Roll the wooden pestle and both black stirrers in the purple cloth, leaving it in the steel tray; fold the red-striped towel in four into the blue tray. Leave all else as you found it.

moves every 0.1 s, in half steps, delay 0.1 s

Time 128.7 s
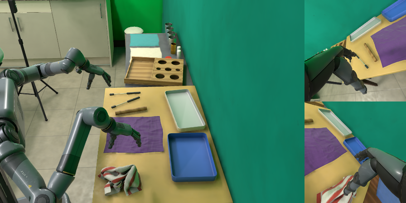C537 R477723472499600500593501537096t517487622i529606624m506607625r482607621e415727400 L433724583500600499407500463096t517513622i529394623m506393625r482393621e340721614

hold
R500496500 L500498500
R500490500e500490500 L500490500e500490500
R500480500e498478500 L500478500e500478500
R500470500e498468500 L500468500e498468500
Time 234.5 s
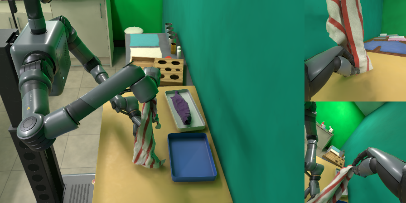C537 R505656486508584553511446584000t519549622i525565624m506546624r487552621e423648407 L492751497490576436422534552000t517462625i524446625m506448626r487451621e421703608

Lt501489497m500505497
Lt501484495i499507497m500506496
Lt502480493i499509496m500507496
Lt502481494i499508497
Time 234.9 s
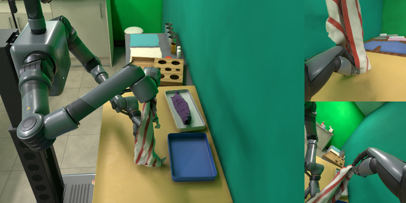C537 R505656486508584553511446584000t519549622i525565624m506546624r487552621e423648407 L492751497490576436422534552000t516462625i524448625m506449626r487452621e421703608

hold
hold
hold
hold
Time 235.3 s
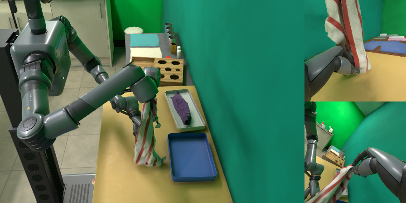C537 R505656486508584553511446584000t519549622i525565624m506546624r487552621e423648407 L492751497490576436422534552000t516461625i524449625m506448626r487452621e421703608

hold
hold
hold
hold
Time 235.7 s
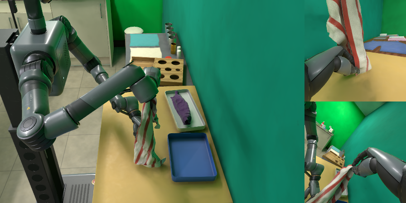C537 R505656486508584553511446584000t519549622i525565624m506546624r487552621e423648407 L492751497490576436422534552000t516461625i524449625m506448626r487452621e421703608

hold
hold
hold
hold
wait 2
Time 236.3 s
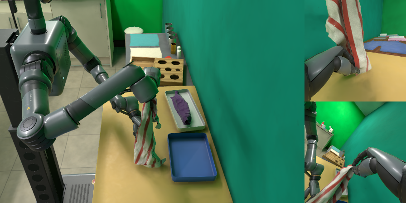C537 R505656486508584553511446584000t519549622i525565624m506546624r487552621e423648407 L492751497490576436422534552000t516461625i524449625m506448626r487452621e421703608

hold
hold
hold
hold
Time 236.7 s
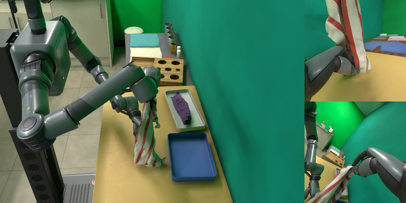C537 R505656486508584553511446584000t519549622i525565624m506546624r487552621e423648407 L492751497490576436422534552000t516461625i524449625m506448626r487452621e421703608

hold
R502500496500502500500 L502492504502498500500
R505502490500504500500 L503484510502496498500
R506504484500510500500 L506470521505494494500
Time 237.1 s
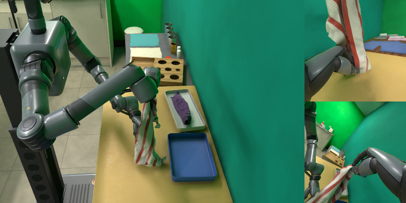C537 R505656485508584553512446584000t519549622i525565624m506546624r487552621e422648406 L492750497491576436422534552000t516461625i524449625m506448626r487452621e420704608

R510504477498516502500 L511456531509492493500
R513506471498520502500e473482491 L514442538511488491500
R515508465498522500500e469480491 L518434544513486489500
R516510463498524500500e471484493 L520428546513486489500
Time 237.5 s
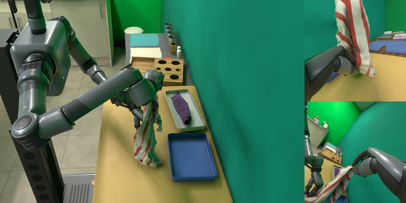C537 R508658480513585551522447582000t519549622i525565624m506546624r487552621e418646405 L495741504499580440420535549000t516461625i524449625m506448626r487452621e413706609

R518512464498524500500e471486493 L520428546513486489500
R519512466498524500500e473484493 L520428546513486489500
R517514468498526500500 L520428546513486487500
R515516469498526502500 L520430546513486487500
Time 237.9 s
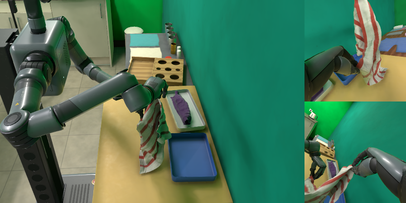C537 R512660472522586547536448578000t519549622i525565624m506546624r487552621e412642404 L500725514512585449418538543000t516461625i524448625m506448626r487452621e409706611

R515516471498524500500 L520428546513486489500
R515520473498524500500 L521432548513486489500
R514526475498526502500 L525436551513486489500
R517538471498528502500e482476498 L524444546517484492500
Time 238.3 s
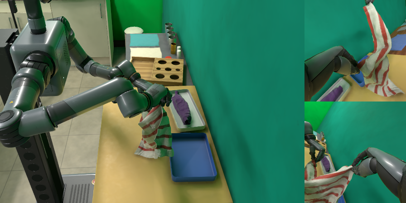C537 R516664465530586541551450570000t519549622i525565624m506546624r487552621e407640403 L505710525525588460417541538000t516461625i524448625m506448626r487452621e410706613

R519550470498530504500e486464501 L520452540519482492500
R519560472496532504500e494452503 L520458538519482492500
R516564477496530504500e505440509 L519462536517482494500
R511544489498522502500e509446509 L514474525513486495500
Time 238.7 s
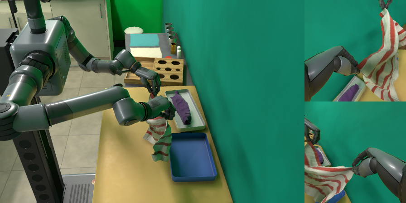C537 R520675458535588531567453557000t519549621i525565624m506546624r487552621e404633403 L510699536535590475415542532000t516461625i524448625m506448626r487452621e414704613

R506526497498512502500e509466507 L509488515
R504516498498508500500e511474507 L505492511504496498500
R505516490498508500500e509476507 L503494508504496498500
R503516492498508500500e511474509 L503494506504496498500
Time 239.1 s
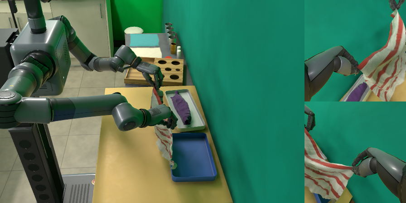C537 R522682456538589526574455549000t519549621i525565624m506546624r487552621e406624405 L513695540539591484414542529000t516461625i524448625m506448626r487452621e416703613

R500516498e508480505 L505492509504496498500
R497514492500506502500e496512496 L505492509504496498500
R501512486498508502500e481550484 L503492508504496498500
R502520500500508500500 L503490508506496499500
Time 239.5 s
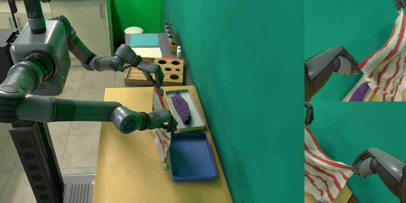C537 R522686454538590523577456546000t519549621i525565624m506546624r487552621e407622406 L514694542540591488414542528000t516460625i524448625m506448626r487452621e418702613

R508538505502514500500 L508484517508492497500
R510550501500518502500 L514482525510488497500
R508540501498514502500 L512484521508490497500
R504524498498510502500 L509488515506494499500
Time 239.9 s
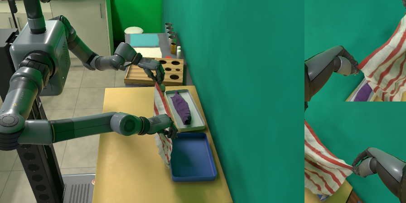C537 R524693454539590519582457538000t519549621i525565624m506545624r487552621e403647403 L516691546542591495413542525000t516460625i524448625m506448626r487452621e420701613

hold
R498502498
hold
hold
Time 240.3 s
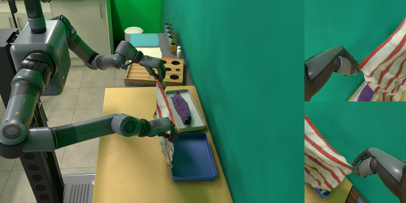C537 R524696454539591516584458535000t519549621i525565624m506545624r487552621e403654404 L517689548543590499412542524000t516460625i524448625m506448626r487452621e422700613

hold
hold
hold
hold
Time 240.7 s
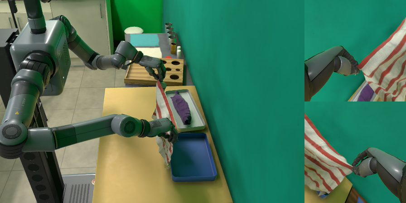C537 R524697454539591516584458535000t519549621i525565624m506545624r487552621e403654404 L517689548543590499412542524000t516460625i524448625m506448626r487452621e422700613

hold
hold
hold
R498514500 L498514502
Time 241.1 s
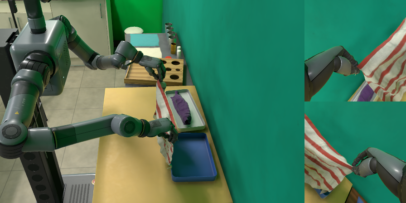C537 R524696454539591516584458535000t519549621i525565624m506545624r487552621e403654404 L517689548543590499412542524000t516460625i524448625m506448626r487452621e422700613

R494530499 L494530501
R482548498500502502500 L484550498500502500500
R472558497 L472562497
R460560496500502502500 L456564498498500502500
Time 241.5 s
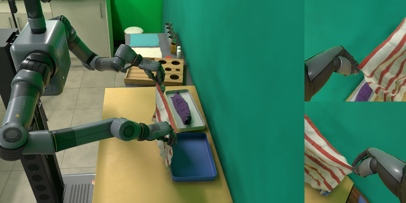C537 R523703454538591516584458535000t519549621i525565624m506545624r487552621e401659405 L515696548543590499413542524000t516460625i524448625m506448626r487452621e417702614

R452554495498502502500 L444560497e439514512
R448552497 L440560496498500504500
R446552497500500504500 L440560496
R448550497500502504500 L442556496498500504500
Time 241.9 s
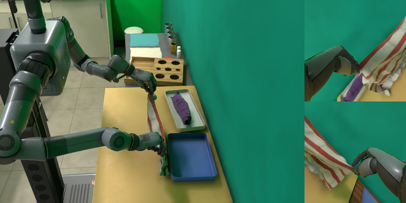C537 R513715453538591515585459534000t519549621i525565624m506545624r487552621e391666408 L504710547541591498412541524000t516460625i524448625m506448626r487452621e403705616

R448552497498502504500 L442558496499500506500
R448552495 L442558496499500506500
R450552495500500504500 L442558496498500504500
R448552497500502504500 L442560496498500504500e439494506
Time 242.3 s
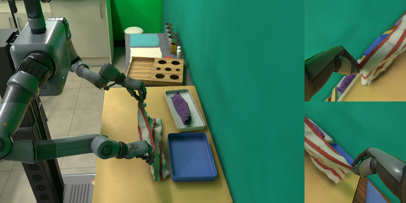C537 R501727452536592513586462533000t519549621i525565624m506545624r487552621e381670411 L491722546539592497411538523000t516460625i524448625m506448626r487452621e389707617

R448552497498502504500 L442560496500500504500e443490505
R448550497498500504500 L442558494498500504500e444490501
R448552495500500504500 L442560496498500504500e444490499
R448552495500502504500 L442560496497500506500e448488497
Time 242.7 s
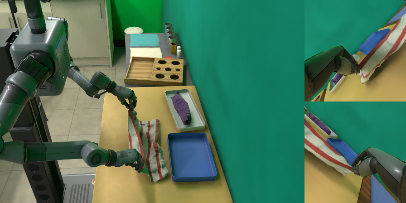C537 R490738451533594512588465533000t519549621i525565624m506545624r487552621e372672415 L478735545536593495410536523000t516460625i524448625m506448626r487452621e376705618

R448552497 L442556496e450486495
R448552497500502504500 L442558496500498504500e450486495
R448552495498502504500 L442560496500498504500
R448552497498502504500 L442558496498500504500
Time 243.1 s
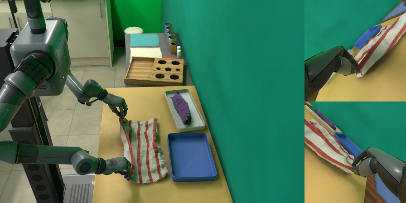C537 R478750450531594512589467532000t519549621i525565624m506545624r487552621e364674420 L465748544533594495408534522000t516460625i524448625m506448626r487452621e364702617

R452548495 L446554497498500504500
R462538498500500502500 L456544498498500504500
R474526497 L472528499
R490512499500500502500 L488514501
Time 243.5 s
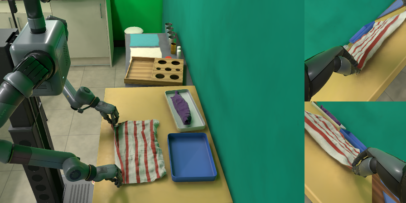C537 R468760449529595510590469532000t519549621i525565624m506545624r487552621e358675425 L454760543531595493407532521000t516460625i524448625m506448626r487452621e356699614

R498504500
hold
hold
hold
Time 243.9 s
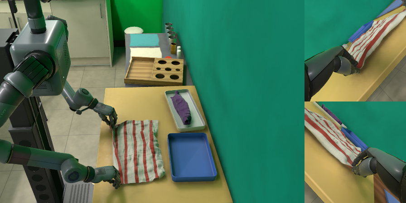C537 R467761449529595510590470532000t519549621i525565624m506545624r487552621e358675425 L452761543531595493407531521000t516460625i524448625m506448626r487452621e355699614

hold
L491502511500500498500e495492512
L484504523499500494500e486482521
L479506528499500492500e482478522
L479506526499500492500
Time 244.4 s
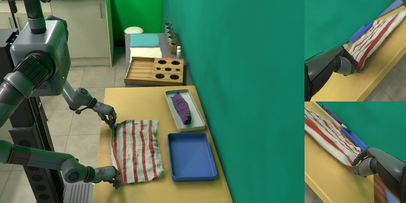C537 R467761449529595510590470532000t519549621i525565624m506545624r487552621e358675425 L451762546533594493408534521000t516460625i524448625m506448626r487452621e353697616

L488504517
L495502506
Rt499505498
hold
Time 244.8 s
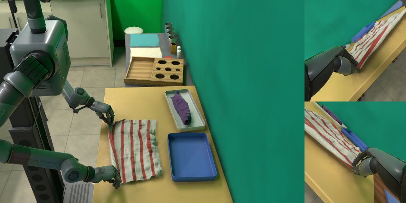C537 R466761449529595510590470532000t519550621i525565624m506545624r487552621e358675425 L448762549536593492409537520000t516460625i524448625m506448626r487452621e351694619

hold
R500498500t499502499i500498500m500501500r500502500 Lt502485495i500506498m500506497r500498500
Rt498488502i500504501m500510502r499512501 L500498500t501500498i501493500m500493499r499487501
R500498500t498476503i501512501m500528502r498523501 Lt500518499i502481501m500482500r498476501
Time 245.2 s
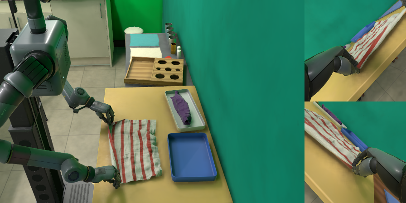C537 R467761449529595510590470532000t519550621i525565624m506546624r487553621e358675425 L448762549536593492409537520000t517460625i524448625m506448626r487451621e351694619

Rt498464503i501514501m500533501r498525500 Lt500525499i503473500m500471500r498475500
R500498500t499472501i501511500m500525500r498516499 L500498500t500525499i502480499m500478499
R500496498t500483500m500512499r499508499 L498498502t500521499i501487498r499492499
R496486496t500494499 L494490503t500517499i500495499r499493499
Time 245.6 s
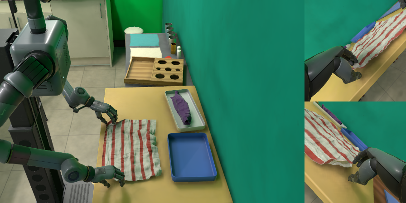C537 R467761449529595510590470532044t517517624i526579625m506578625r485578621e358675425 L448762549536593492409537520039t517477623i526424625m506422625r485425622e351694619

R495474491 L491478505t499515500
R497464494498494500500 L502466498502508500500t500507500
R500464500496484502500 L519462486504518502500t500498501
R511472511493468505500 L551470467507530507500t500494501
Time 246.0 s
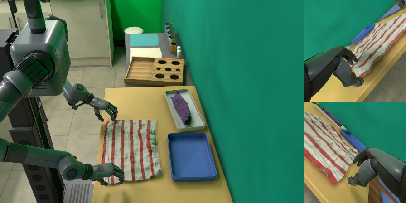C537 R466755448528595510589470535049t517514624i527580625m506580625r484580621e357670422 L448756549535593492410536525056t517493623i527420625m506420625r484420621e350692621

R522482522491452507500 L579484449509542509500e638538544
R529490531489442509500 L592490441511546511500
R529492535487440511500 L588492444511546513500
R524490526489450509500 L571490453509540511500
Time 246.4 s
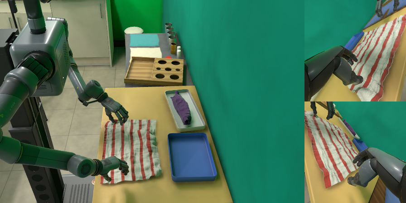C537 R470751453519598511571478567049t517514624i527580625m506580625r484580621e380653406 L464752538526596489420528554051t517487624i527420625m506420625r484420621e376698629

R515492515491462505500e607446494 L552490465507530507500
R509492513493466505500e580468502 L543492468505526507500
R510492517493466505500e564484504 L545492466505526507500
R516492520491462505500e560494508 L556492461505528507500
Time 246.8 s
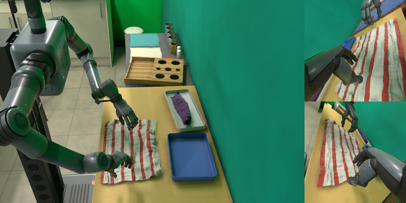C537 R473749457511599509548487587049t517514624i527580625m506580625r484580621e405640403 L475751530518598490435520573050t517487624i527420625m506420625r484420621e405696631

R518494524491460507500e553506509 L560494460505532509500
R518494526491456509500e549518509 L565490456507536509500
R516496526491456509500 L571488451507538509500
R516494526491456509500 L576488443509542511500
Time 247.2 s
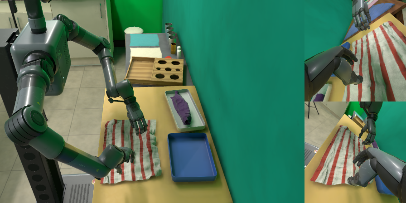C537 R477748462505600504519495598049t517514624i527580625m506580625r484580621e417640405 L489750521510599493455511589050t517487624i527420625m506420625r484420621e432685627

R514494519493466507500 L578486445509540509500e621396409
R509498513496480504500 L575488451509536509500e578436403
R503498510498488502500 L558488457505530507500e538482415
L533490469504524504500e516504435
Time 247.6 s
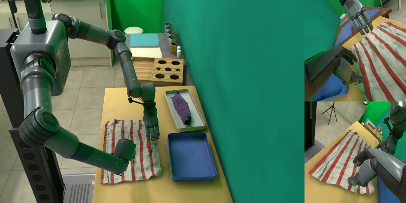C537 R479747466500600500498500600049t517514624i527580625m506580625r484580621e425644407 L506748510502600499482502598050t517487624i527420625m506420625r484420621e457666608

L515496485502514502500
L505498494
hold
L500500502500500500500
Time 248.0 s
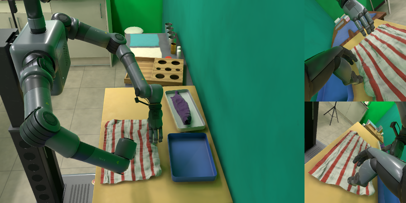C537 R479747466500600500496500600049t517514624i527580625m506580625r484580621e426644407 L509747507500600500491500600050t517487624i527420625m506420625r484420621e459667599

hold
R500500500 L500500500
R495500508 L498502500
R488502521 L494506499
R477506546 L488512501
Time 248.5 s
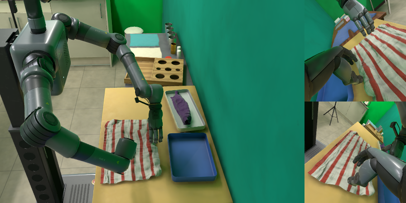C537 R479747467500600500496500600049t517514624i527580625m506580625r484580621e426644407 L509747507500600500491500600050t517487624i527420625m506420625r484420621e459667599

R463508571 L482520500500502500500
R453510588 L480530500
R451510596 L484536498
R449510595 L492538501
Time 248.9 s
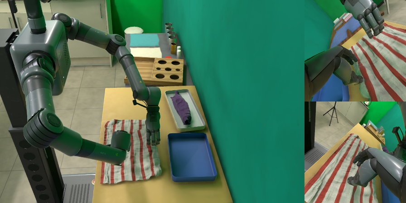C537 R471749481500600500496500600049t517514624i527580625m506580625r484580621e428647408 L505752507500600500492500600050t517487624i527420625m506420625r484420621e458669599

R451510596500498500500 L498534500
R460524579 L500530500
R475542550 L500524500
R486548523 L500522500
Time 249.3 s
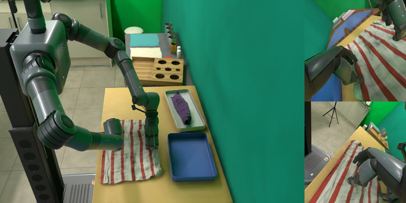C537 R461752501501600500495500600049t517514624i527580625m506580625r484580621e436652413 L504759507500600500492500600050t517487624i527420625m506420625r484420621e456674596

R493544507502500500500 L498522500502500500500
R498538500 L498518500
R500530500 L500514500
R500520500 L500508500
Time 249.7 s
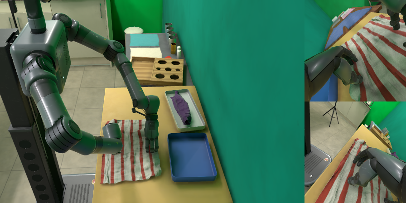C537 R459762504500600500495500600049t517514624i527580625m506580625r484580621e438660416 L504764507500600501492499600050t517487624i527420625m506420625r484420621e455676594

hold
Lt500498500
Ri500501500m500502500 Lm500499500
Rt500502500i500500501m500500501r500499500 Lt501499500m500500501
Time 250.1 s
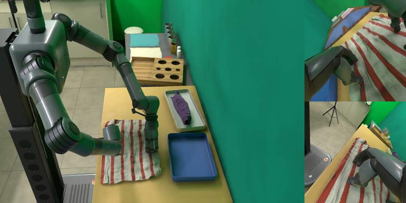C537 R459764504500600501495499600049t517514623i526579625m506579624r484580621e438662416 L504764506500600501492499600051t516488624i527420625m506420624r484420621e455676593

R502508498t500506500i500495500m500495500r500495500 Lt501495500i500505500m500505500r500505500
R502508500 L502510500
Ri500495500m500495500r500495500 Lm500505500
Rt500505500i500495500m500495500r500495500 Lt500495500i500505500m500505500r500505500
Ri500495500m500495500r500494500 Lt500495500m500505500r500505500
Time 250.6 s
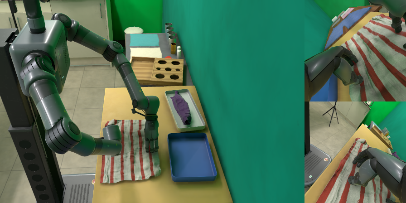C537 R459764504500600501495499600042t517516624i526576625m506575624r485575621e438662417 L504764506500600501492499600047t517487624i526424625m506425624r485424621e455676593

Rt500504500i500495500m500495500r501494500 Li500505500m500505500r500505500
Rt500505500i500495500m500495500r501494500 L500510500t500494500i500505500m500505500r500505500
Ri500495500m500495500r501494500 Lm500505500r500505500
Rt500505500i500495500m500495500r501494500 Lt500494500i500505500m500505500r500505500
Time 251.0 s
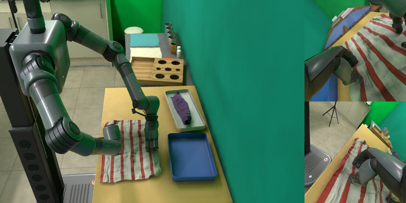C537 R459764504500600501495499600036t517519624i526572625m506570625r486568621e438662417 L504764506500600501491499600041t517486624i526428625m506430624r485430621e455676593

Rt500506500i499495500m500495500r501494500 Lt500493500i500505500m500505500r500505500
Rt500506500i500495500m500495500r501494500 Li500505500m500505500r500505500
Rt500507500i499495500m500495500r501494500 Lt501493500i500505500m500505500r500505500
Rt501507500i499495500m500494500r501494500 Lt501492500i500505500m500505500r500505500
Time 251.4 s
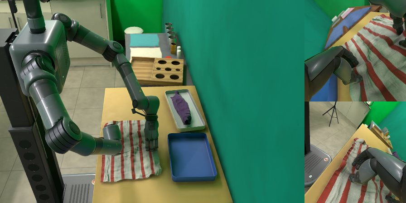C537 R459763504500600500495500600027t516522624i525567625m506564625r486561621e438662417 L504764506500600501491499600033t516484624i525434625m506436625r486436621e455676593

Rt501508500i499495500m500494500r501494499 Lt501492500i500505500m500505500r500505500
Rt501503500i499494500m500494500r501494499 Lt501496500i499505500m500505500r500505500
Rt500502499i499494499m500494499r501494500 Li499505500m500505500r500505500
Ri499494500m500494500 Li499506500m500505500r500505500
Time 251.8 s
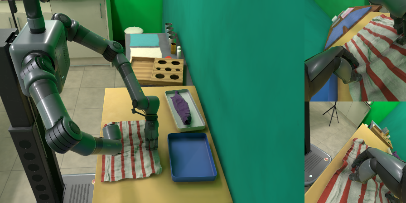C537 R459763504501600500495500600017t516525624i525561625m506558625r487554621e438661417 L504764506500600501491499600024t516481624i525439625m506442625r486442621e455676593

Ri499495500m500494500r500496500 Li499506500m500505500r500505500
Ri500496500m500495500 Li499506500m500505500r500505500
Ri499495500m500495500 L500510502i499507500m500505500r500505500
R500506496i499495500 L500508502i499507499m500505500r500505500
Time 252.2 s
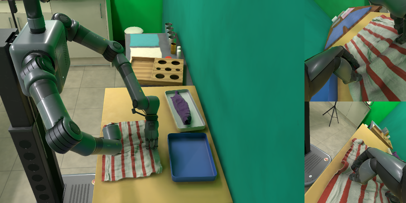C537 R459763505500600500495500600011t516525624i524555625m506551625r487548621e438662417 L504764506500600501492499600019t516481624i524445625m506448625r487448621e455676593

R500504496i499494499 L500506502t501490499i500503499m500501499
Rt501507499i500497499m500498499 Lt501485498i500504498m500502499
R502502496t501512498i500496498m500497498 L500504500t501481497i500505498m500502498
Rt501515497i500496498m500497498 L500502500t501484497i500506498m500503499
